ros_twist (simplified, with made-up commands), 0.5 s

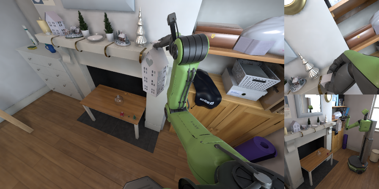R 573 -211 859, 82 41 -41, 49 -86 12, 20, tips 16 27 124, 23 61 126, 7 62 125, -10 43 56. Base. Head -14 45. Camera 130 -21 1015, 69 -17 -70, -25 -97 0

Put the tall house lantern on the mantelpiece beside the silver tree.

twist: {linear: {x: 0.111, y: -0.020, z: 0.186}, angular: {x: -0.12, y: 0.23, z: 0.08}}
gripper: {position: 0.005}
thumb: {thumb_x: -0.002, thumb_y: 0.000, thumb_z: 0.000}
index: {index_x: 0.000, index_y: 0.002, index_z: 0.000}
middle: {middle_x: 0.000, middle_y: 0.000, middle_z: 0.000}
ring: {ring_x: 0.000, ring_y: 0.000, ring_z: 0.000}
cmd_vel: {linear: {x: 0.000, y: 0.000}, angular: {z: 0.000}}
head: {pan: 0.00, tilt: 0.00}
